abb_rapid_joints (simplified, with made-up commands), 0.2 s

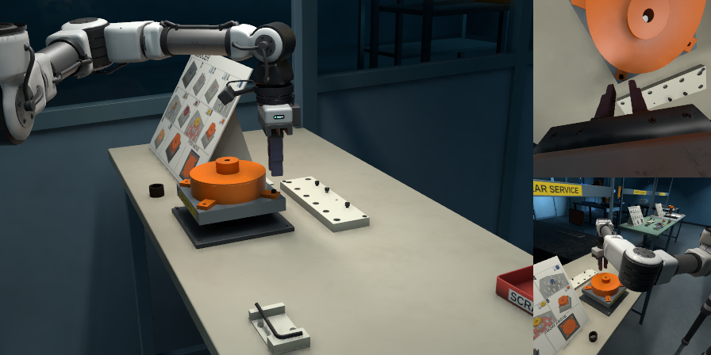R joints -65 95 87 110 -96 -91 150, 701 77 123, 0 0 -100, 26 96 0, 24. Torso joints 673. Base. Camera 263 -946 490, 36 87 -33, 92 -39 -3
MoveAbsJ [-64.8,95.5,87.4,110.2,-96.1,-90.6,149.8], v10, fine, tool0;
g_MoveTo 24.2;
Set_torso [673.1];
Set_base [0.0,0.0,0.0];

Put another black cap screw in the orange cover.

MoveAbsJ [-62.8,96.7,87.9,106.7,-97.0,-90.1,140.7], v80, fine, tool0;
Set_base [0.1,0.0,0.0];
